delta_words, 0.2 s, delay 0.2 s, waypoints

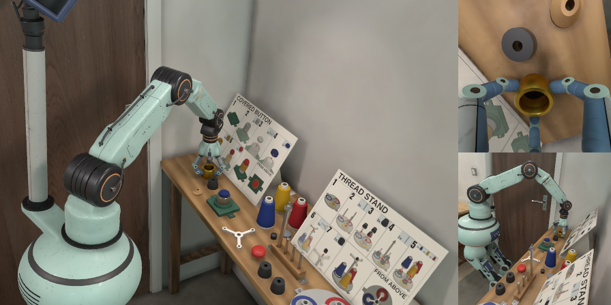R -6 1030 1520, 1 100 0, -88 1 47, 51, tips 0 -34 139, 29 17 136, -28 16 135. Base. Camera 1051, 4 52 85, 100 -8 0

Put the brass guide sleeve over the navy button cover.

R up 50 tipaway 0 close 14t500519492i476487487m523487488 B499500500
